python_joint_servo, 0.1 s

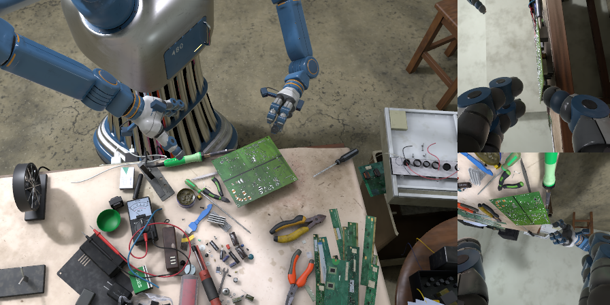R joints 84 39 47 140 -31 -9 -162, 369 -259 182, 58 41 -70, -69 71 -15, 115, tips 0 -72 116, 15 70 117, -15 70 117. L joints 52 114 55 62 1 53 -137, 512 -4 33, 22 -97 3, 7 -2 -100, 20, tips 0 22 116, 15 -21 117, -15 -21 117. Torso joints 227. Camera 826 -655 1196, -27 37 -89, 78 62 2
right.servo_j([1.458, 0.688, 0.817, 2.442, -0.538, -0.151, -2.819])
right.gripper.move(0.115)
right.move_thumb(0.000, -0.072, 0.116)
right.move_index(0.015, 0.070, 0.117)
right.move_middle(-0.015, 0.070, 0.117)
left.servo_j([0.902, 1.986, 0.955, 1.082, 0.016, 0.917, -2.389])
left.gripper.move(0.020)
left.move_thumb(0.000, 0.022, 0.116)
left.move_index(0.015, -0.021, 0.117)
left.move_middle(-0.015, -0.021, 0.117)
torso.move(0.227)

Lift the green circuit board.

right.servo_j([1.424, 0.686, 0.789, 2.440, -0.508, -0.166, -2.882])
left.servo_j([0.881, 2.009, 0.956, 1.036, 0.032, 0.942, -2.409])
torso.move(0.228)
